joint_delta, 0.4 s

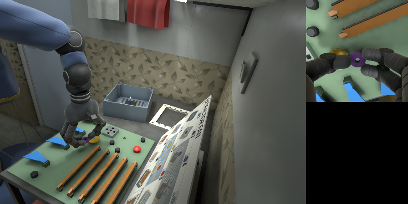R joints 35 128 -53 121 -64 20 -84, 301 -780 50, 0 0 -100, -100 -3 0, 15, tips 0 -21 159, 15 17 161, -15 17 161. Torso joints 532. Base. Camera 142 -1279 521, 60 62 -50, 76 -65 11

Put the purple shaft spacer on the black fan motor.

R435442652488433518575485t500503499i500497499m500497499 B500500500
